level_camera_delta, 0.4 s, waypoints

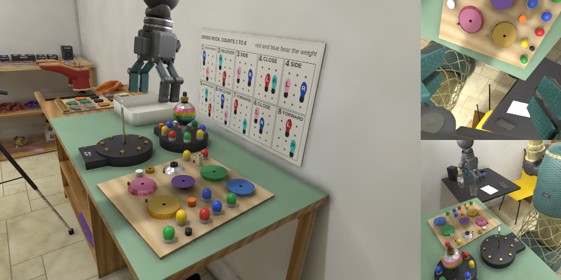R -128 178 663, -8 99 -11, 71 -2 -71, 112. Camera 1305, 2 39 92, 100 -5 0

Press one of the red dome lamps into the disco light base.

R425488637507501493500
